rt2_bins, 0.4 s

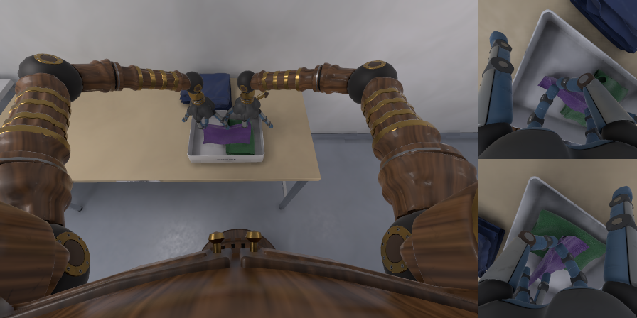R 745 -63 892, 8 -3 -100, -97 24 -8, 0, tips 0 -12 174, 129 0 171, 0 7 173, -116 0 177. L 746 152 890, 6 -3 -100, 97 -24 7, 0, tips 0 10 175, 123 0 175, 0 -8 173, -115 0 177. Base. Camera 104 -2 1703, 46 -1 -89, -3 -100 0

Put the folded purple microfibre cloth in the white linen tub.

0 137 127 115 121 103 128 255 128 128 128 128 128 128 128 128 128 128 128 128 137 128 115 121 103 129 255 128 128 128 128 128 128 128 128 128 128 128 128 128 128 128
